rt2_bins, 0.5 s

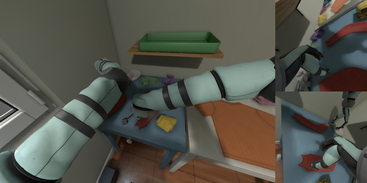R 466 138 837, -5 -5 -100, 81 59 -7, 51, tips 13 8 105, 18 71 105, 3 71 106. L 667 287 851, -1 0 -100, -66 75 0, 41, tips 13 -13 105, 18 -66 105, 3 -67 105. Base. Head 17 29. Camera 218 28 1260, 68 26 -68, 29 -96 -8

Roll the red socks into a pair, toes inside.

0 122 174 115 133 122 175 106 128 132 128 128 125 128 128 127 128 143 132 119 128 128 198 138 128 127 128 128 131 128 128 130 128 128 128 128 128 128
